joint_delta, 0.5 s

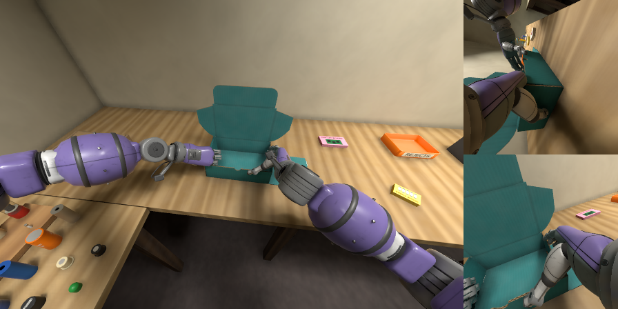R joints 47 39 -44 125 -1 -74 114, 526 -104 67, 48 53 -70, 75 -66 1, 96, tips 14 -22 117, 22 116 119, 4 117 120, -12 116 117. L joints 97 49 -97 96 109 -16 -93, 563 81 30, 65 -19 -73, 20 98 -8, 11, tips 16 -34 124, 20 -60 125, 4 -61 125, -12 -61 120. Torso joints 439. Base. Head 0 46. Camera 163 0 473, 69 0 -72, 0 -100 0

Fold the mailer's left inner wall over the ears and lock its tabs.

R502483497488493485507500t506503501i493494502m500498500r500501500 L496502506501503499490489t499494498i501502500m500499500r500499500 E500500
